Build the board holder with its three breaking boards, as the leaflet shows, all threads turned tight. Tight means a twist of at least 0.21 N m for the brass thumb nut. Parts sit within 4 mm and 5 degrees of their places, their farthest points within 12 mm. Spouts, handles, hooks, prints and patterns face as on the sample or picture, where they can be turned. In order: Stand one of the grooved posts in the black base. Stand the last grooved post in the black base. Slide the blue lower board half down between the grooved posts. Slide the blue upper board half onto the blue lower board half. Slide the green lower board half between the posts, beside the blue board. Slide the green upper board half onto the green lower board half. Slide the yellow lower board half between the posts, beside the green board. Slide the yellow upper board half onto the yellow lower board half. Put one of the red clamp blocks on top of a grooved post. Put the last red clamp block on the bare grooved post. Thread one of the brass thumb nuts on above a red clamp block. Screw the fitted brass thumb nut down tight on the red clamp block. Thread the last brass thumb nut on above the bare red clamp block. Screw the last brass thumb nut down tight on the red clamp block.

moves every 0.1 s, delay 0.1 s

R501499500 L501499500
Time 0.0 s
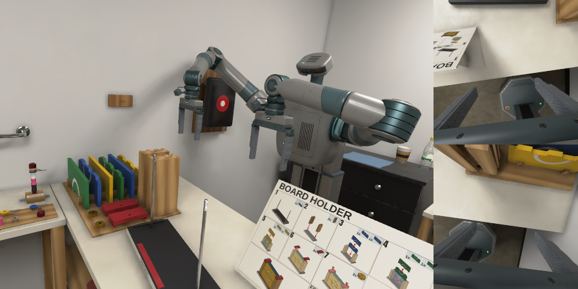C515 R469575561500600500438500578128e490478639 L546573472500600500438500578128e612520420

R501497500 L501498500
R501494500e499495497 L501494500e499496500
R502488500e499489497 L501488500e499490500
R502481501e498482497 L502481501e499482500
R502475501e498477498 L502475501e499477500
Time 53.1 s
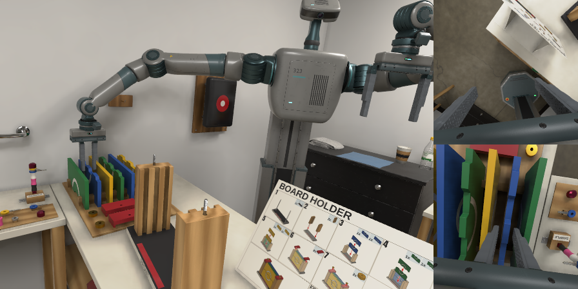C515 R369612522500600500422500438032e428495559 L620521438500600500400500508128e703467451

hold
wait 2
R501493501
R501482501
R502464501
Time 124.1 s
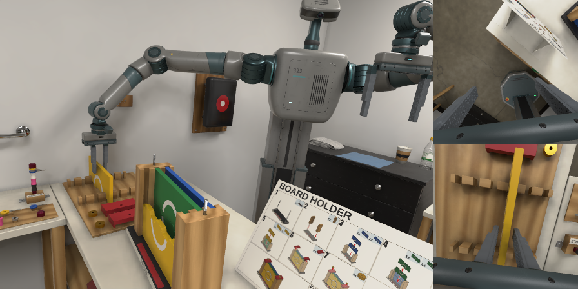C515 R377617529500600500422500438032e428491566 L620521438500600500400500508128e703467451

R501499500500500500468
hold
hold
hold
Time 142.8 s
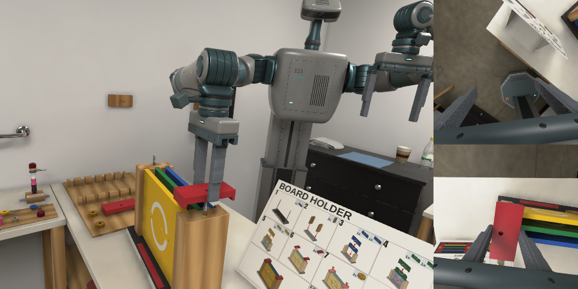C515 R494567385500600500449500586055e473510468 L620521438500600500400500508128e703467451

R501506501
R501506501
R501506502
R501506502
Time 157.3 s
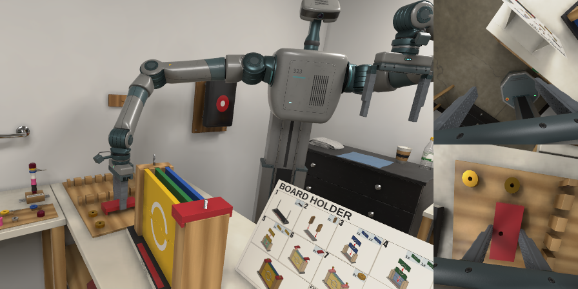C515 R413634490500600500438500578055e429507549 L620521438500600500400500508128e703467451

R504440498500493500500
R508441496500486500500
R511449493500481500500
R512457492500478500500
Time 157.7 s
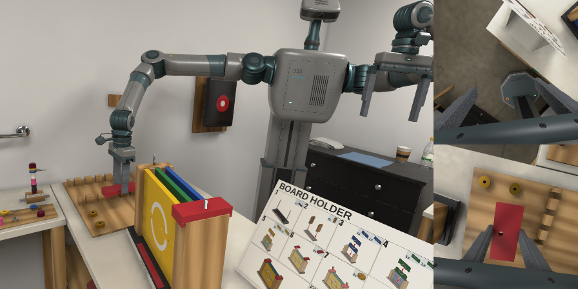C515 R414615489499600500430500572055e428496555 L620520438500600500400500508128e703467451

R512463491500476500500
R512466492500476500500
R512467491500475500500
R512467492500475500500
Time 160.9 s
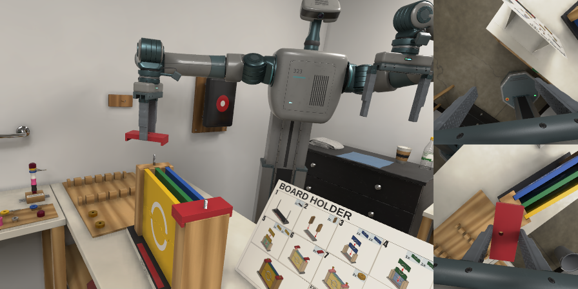C515 R444557462500600500488500401055e428495547 L620521438500600500400500508128e703467451

R513495492500475500500e502505485
R513495491499476500500
R513496492499476500500
R513496492500476500500
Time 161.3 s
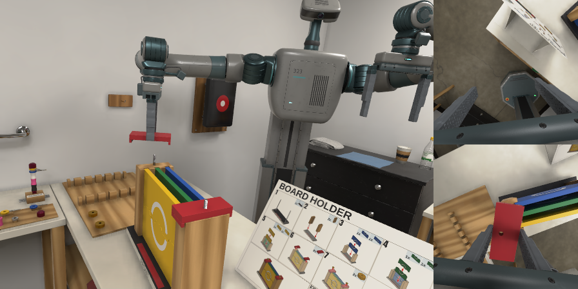C515 R447556459500600500516500401055e428497543 L620521438500600500400500508128e703467451

R512501492500476500500
R512510492500477500500
R510520493500481500500
R508526496500486500500
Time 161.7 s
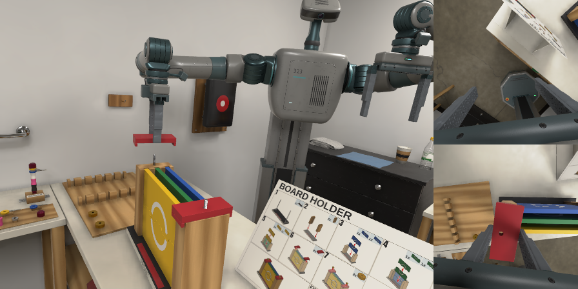C515 R450557457500600500539500408055e429499539 L620521438500600500400500508128e703467451

R505523499
hold
R501505501
hold
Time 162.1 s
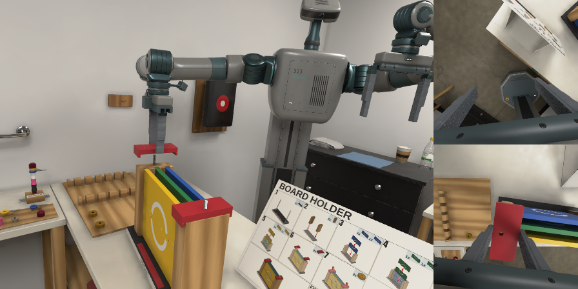C515 R452565455500600500550500414055e429501537 L620521438500600500400500508128e703467451

hold
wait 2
R502500500
R502502500500499501500
R502504500
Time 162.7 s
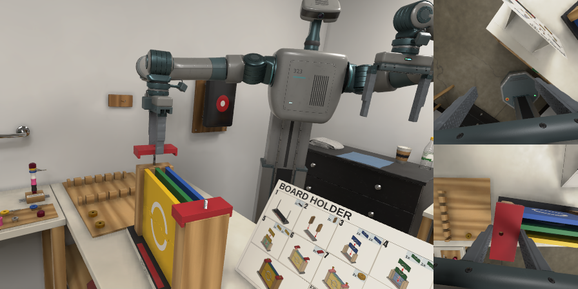C515 R452565455500600500550500414055e429501537 L620521438500600500400500508128e703467451

R501505501
R501505501
R501505501
R501505501
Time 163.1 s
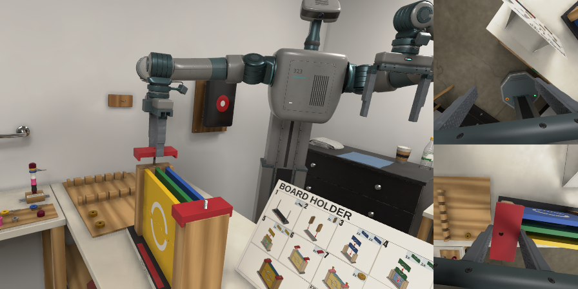C515 R452567455500600500551501414055e429502537 L620521438500600500400500508128e703467451

R501505501
R501505501
R502506501
R502506501
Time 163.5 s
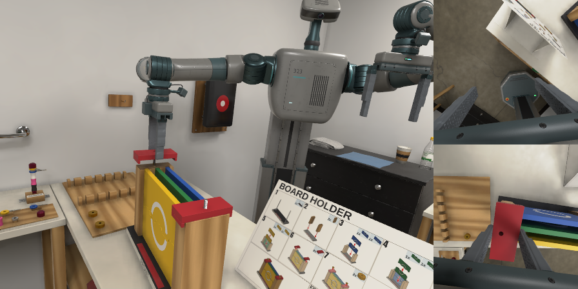C515 R452569455500600500551501414055e429503537 L620521438500600500400500508128e703467451

R501505501
R501505501
R501505501
R501505501
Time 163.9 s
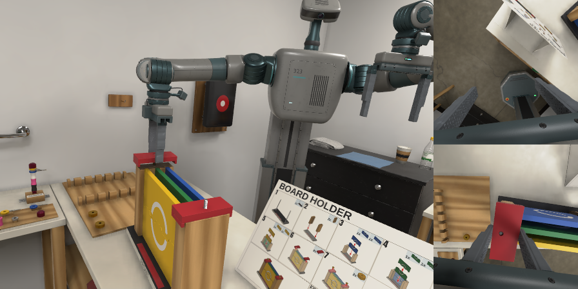C515 R452572455499600500551501414055e429503537 L620521438500600500400500508128e703467451

R501505501
R501505502
R502505502
R501505502
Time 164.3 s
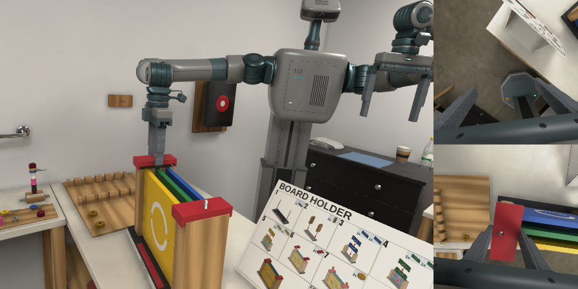C515 R452574455500600500551500414055e430504537 L620521438500600500400500508128e703467451

R501505501
R501505501
R501505501
hold
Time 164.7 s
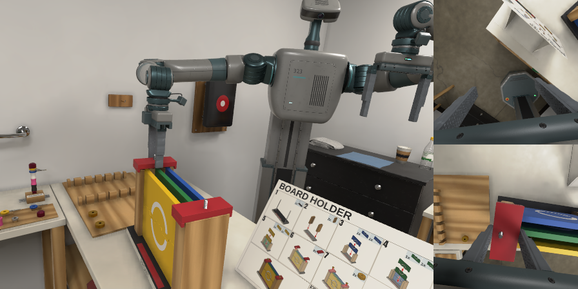C515 R452576455500600500551501414055e430504537 L620521438500600500400500508128e703467451

hold
R501498501
hold
hold
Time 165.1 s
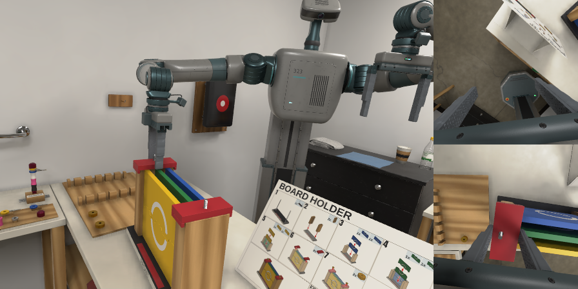C515 R452577455500600500551500414055e430504537 L620520438500600500400500508128e703467451

hold
hold
hold
R502499502499500500517
hold
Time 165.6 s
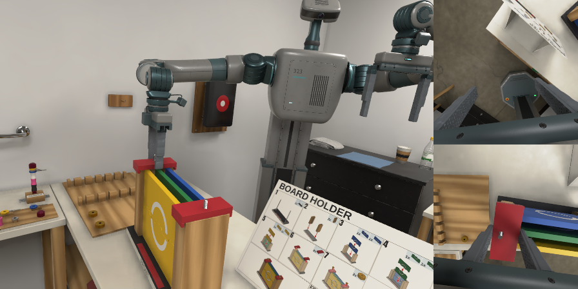C515 R452577455500600500551500414055e430505537 L620521438500600500400500508128e703467451

hold
R501499501
R501493501
R501482501
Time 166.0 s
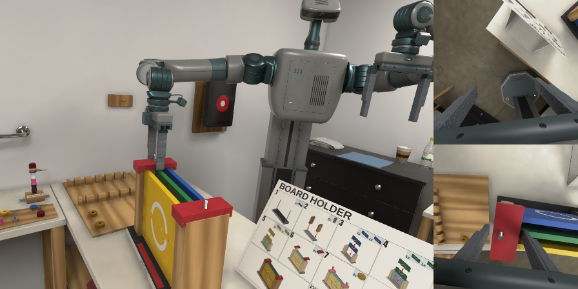C515 R452577455500600500551500414072e430504537 L620520438500600500400500508128e703467451

R499466501
R494450501500501500500
R481450502500504500500
R462463503500507500500
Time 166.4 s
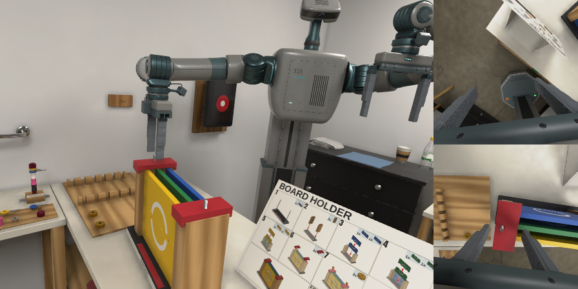C515 R451566455500600499551500414072e429502538 L620521438500600500400500508128e703467451

R446486504501510500500
R438507504501511500500
R441526503500511500500
R449541503500509500500
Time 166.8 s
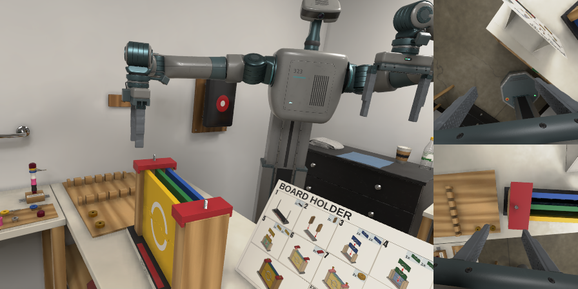C515 R434562456500600500541500409072e429499541 L620520438500600500400500508128e703467451

R459553503499507501500
R469561503499506501500
R475566502499505501480
R478568502500504501500
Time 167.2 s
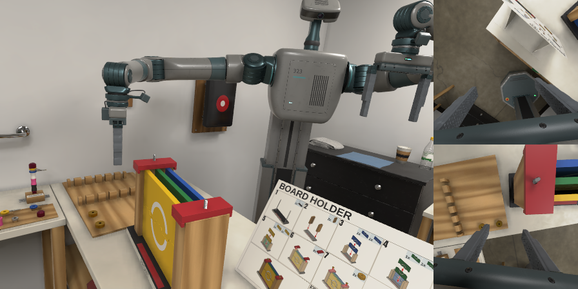C515 R420579457501600500533500406068e429501542 L620521438500600500400500508128e703467451

R480569502500504501500
R480569502
R480568502499503501500e509529482
R480567502499504501500
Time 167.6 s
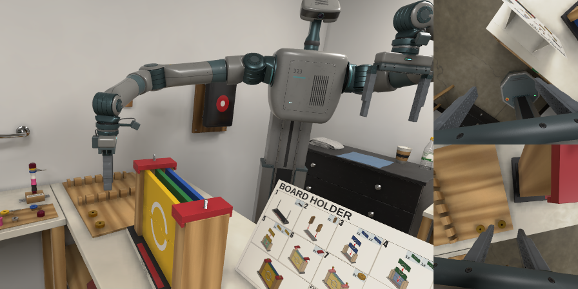C515 R413603457501600500529500404052e430510538 L620521438500600500400500508128e703467451

R482559502
R487548502500503501500
R491532502
hold
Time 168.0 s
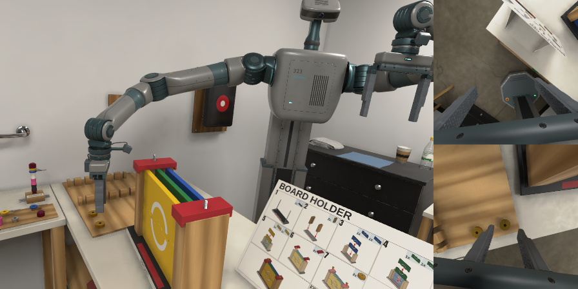C515 R407622457501600500526500403052e434519532 L620521438500600500400500508128e703467451

hold
R501500501
hold
hold
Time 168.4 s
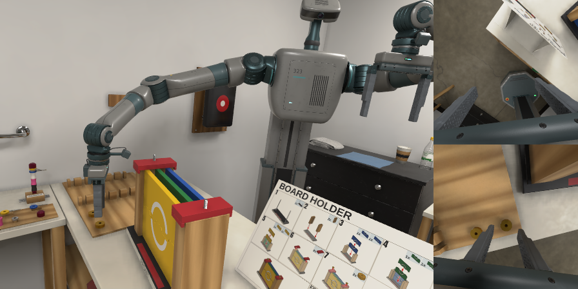C515 R406625458500600500525500403052e435522530 L620521438500600500400500508128e703467452

R501506500
R501514501
R501524501
R501530501
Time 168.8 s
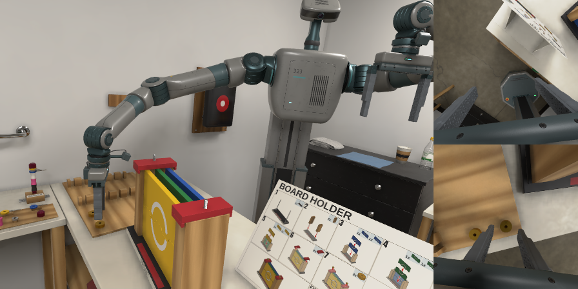C515 R406627458500600500525500403052e435523530 L620521438500600500400500508128e703467451

R501529501
R501524501
R501514501
R501506501
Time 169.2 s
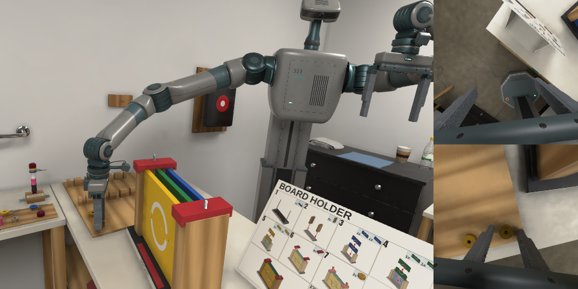C515 R406637458501600500525500403052e438529526 L620521438500600500400500508128e703467451

hold
hold
hold
R501499501500500501460
R501499501500500501460
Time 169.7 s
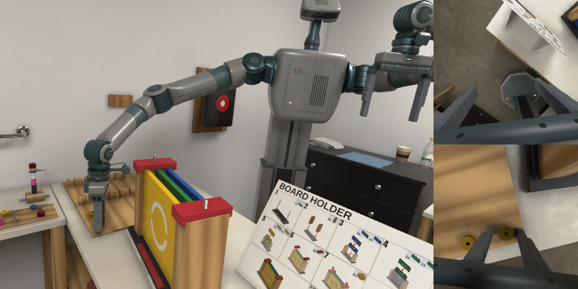C515 R406638458500600500525500403052e439530526 L620521438500600500400500508128e703467451

R501498501500500500460
R501498501500500500471
hold
hold
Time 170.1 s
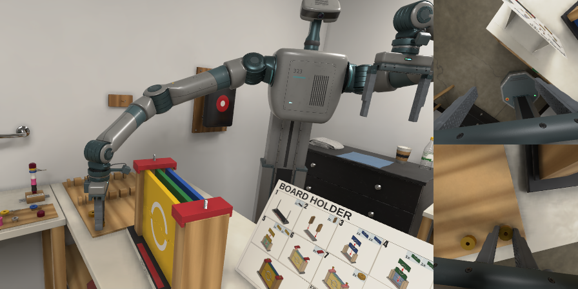C515 R406638458500600500525500403029e439530526 L620521438500600500400500508128e703467451

R501492501
R501482501
R502466500
R505451498499499500500
R510439494499497500500
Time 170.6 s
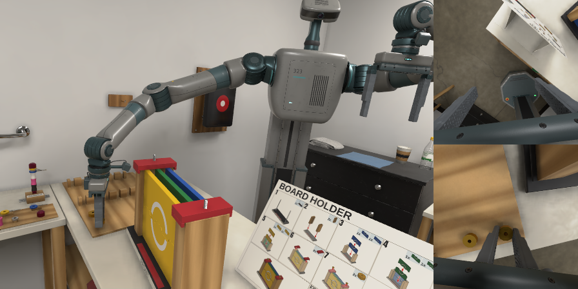C515 R406634457500600500525500403029e437528527 L620521438500600500400500508128e703467451

R517435489500495500500e489470507
R524435484500492499500e492473500
R528438480501491499500
R531440478500490499500
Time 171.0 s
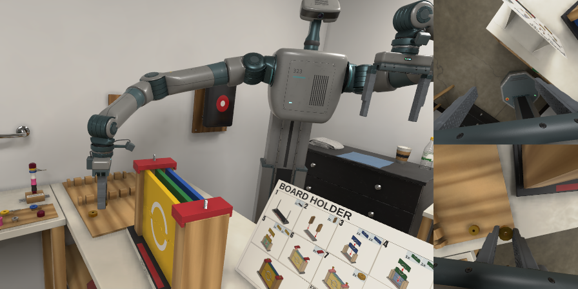C515 R411614454499600499530500405029e433517532 L620520438500600500400500508128e703467452

R532441476500489500500
R532441476500489500500
R533441476500489500500
R533441476500489500500
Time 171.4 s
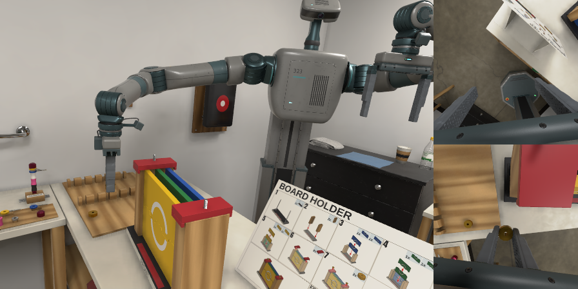C515 R420595446500600500541500409029e432512530 L620521438500600500400500508128e703467451

R533441476500489500500
R535444474500488500500
R538448472501487500500
R543457468501486500500
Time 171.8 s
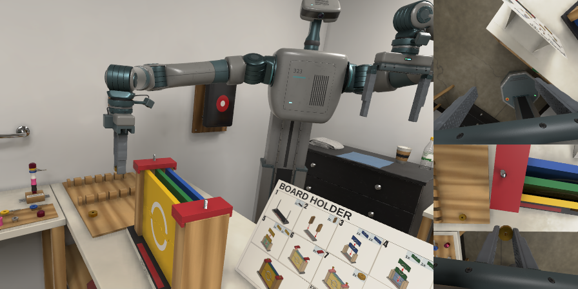C515 R429578438500600499551500414029e434509523 L620521438500600500400500508128e703467451

R548468464500484500500e519499454
R552479460500483500500e523500452
R554488459500482500500
R556493458500481500500
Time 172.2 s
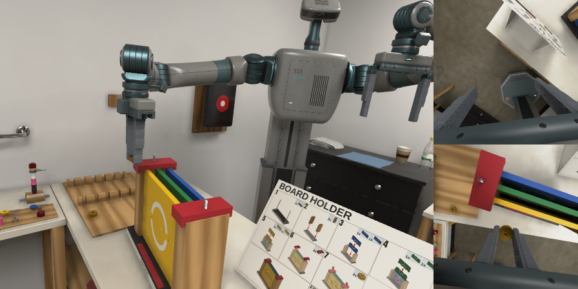C515 R445565425500600500567500425029e438509509 L620521438500600500400500508128e703467451

R556496458500481500500
R556497457499481500500
R556496457499481500500
R557497457499481500500
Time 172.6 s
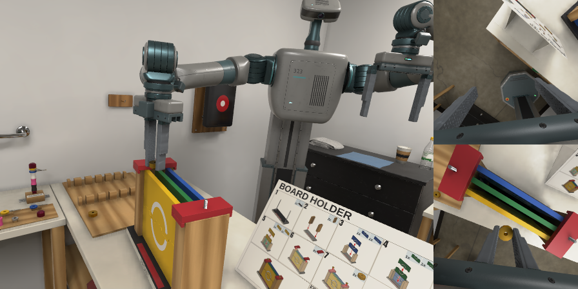C515 R460563412500600501579501439029e448510493 L620521438500600500400500508128e703467451

R556497457499481500500
R556499458499481500500
R554502459499482500500
R547505465499484500500
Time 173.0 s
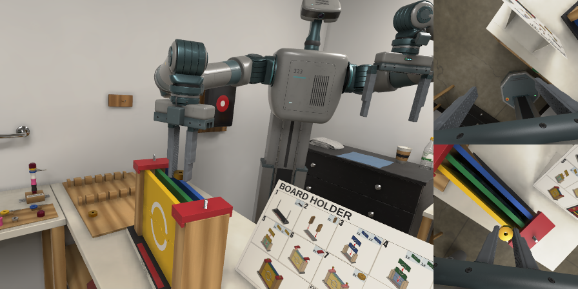C515 R480563395500600500592500461029e462510477 L620521438500600500400500508128e702467451

R537505473499487500500
R525504482499491500500
hold
R505500498
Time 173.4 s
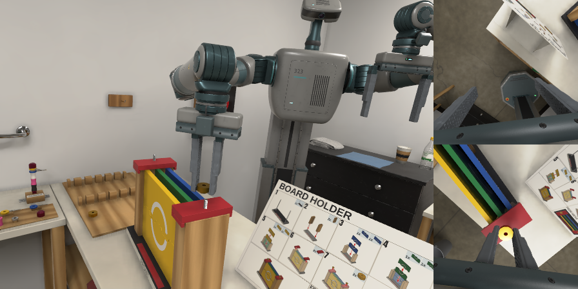C515 R493565384500600500597500476029e474509467 L620521438500600500400500508128e703467451

hold
hold
hold
R501499501
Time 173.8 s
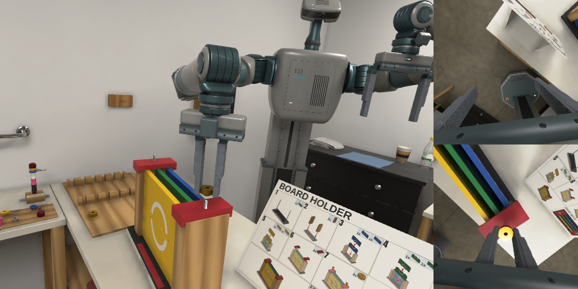C515 R494565383500600500597500477029e475509466 L620520438500600500400500508128e703467451

R501501500
R501503500
R500505500
R500506501
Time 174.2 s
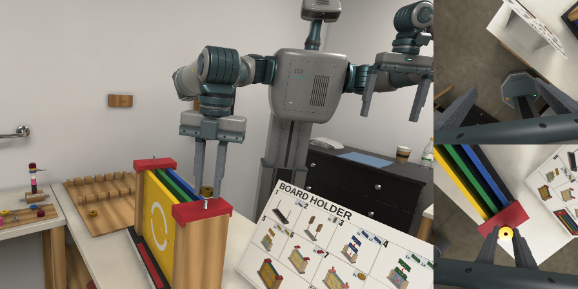C515 R495566383500600500597500477029e476509466 L620521438500600500400500508128e703467451

R500506501
R501506502
R501506502
R501506502
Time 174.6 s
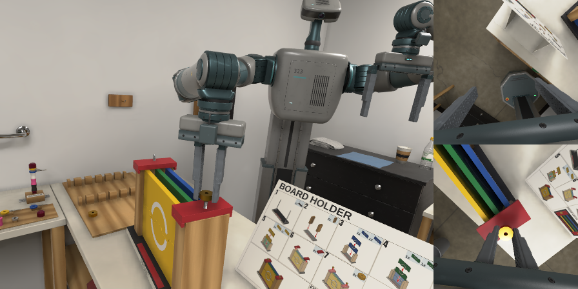C515 R494568382500600500597500477029e476510466 L620521438500600500400500508128e703467451

R501497501
hold
hold
hold
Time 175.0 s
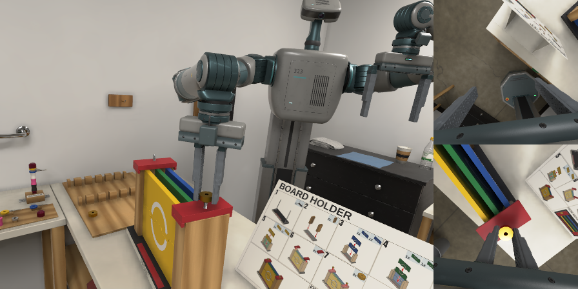C515 R494569382500600500597500477029e476511466 L620521438500600500400500508128e703467451

hold
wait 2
R502498502
hold
R502498501
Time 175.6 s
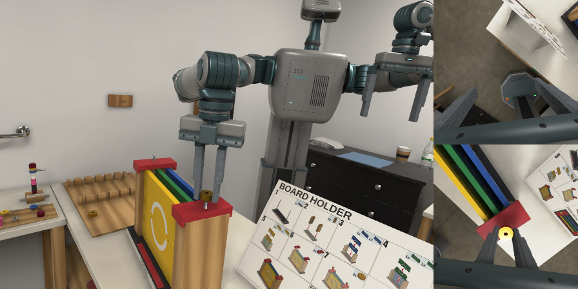C515 R494568382500600500597500477029e476511466 L620521438500600500400500508128e703467451

R501499500
R499499501
hold
R500500503
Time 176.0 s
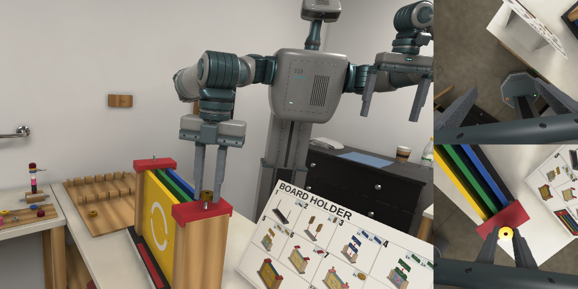C515 R495568382500600500597500477029e476510466 L620521438500600500400500508128e703467451

hold
hold
R501502502
R501503501
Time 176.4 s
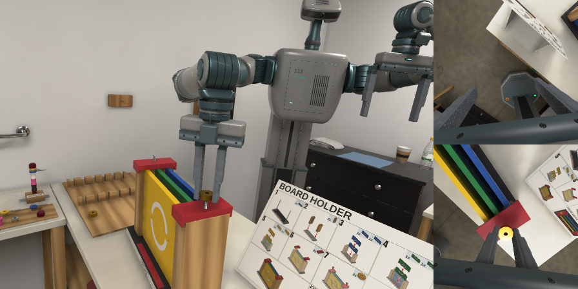C515 R495568383500600500597500477029e476511466 L620521438500600500400500508128e703467451

R501504501
R501503501
R501503501
R501504501
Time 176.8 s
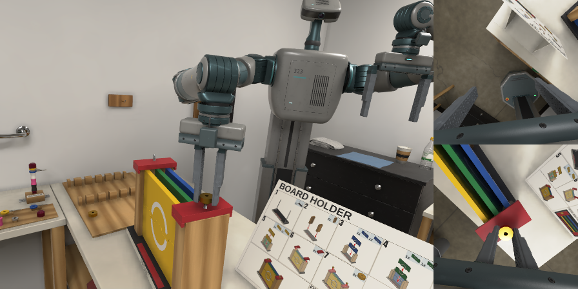C515 R495570383500600500597500477029e476511466 L620521438500600500400500508128e703467451

R501504501
R501505501
hold
R501502501500500500500
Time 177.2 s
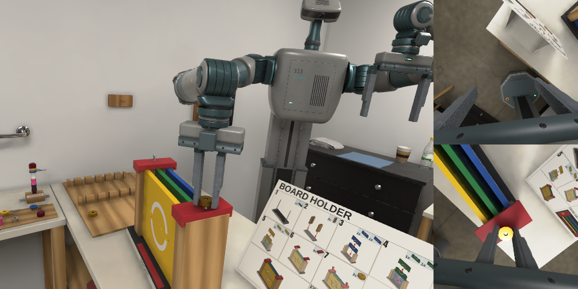C515 R494572383500600500597500477029e476512466 L620521438500600500400500508128e703467451

hold
hold
hold
R502500501500523500500
R501499501500546500500
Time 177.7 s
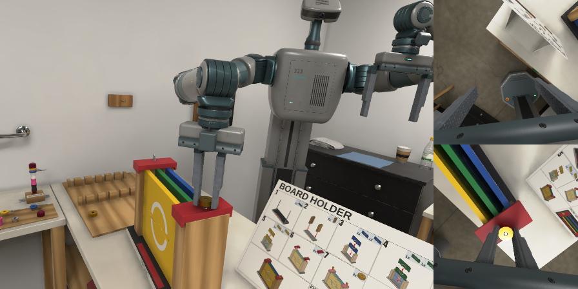C515 R494572383500600500597500477029e476512466 L620521438500600500400500508128e703467451

R501499501500564500500
R501499501500570500500
R501499502500572500500
R501499502500573500500
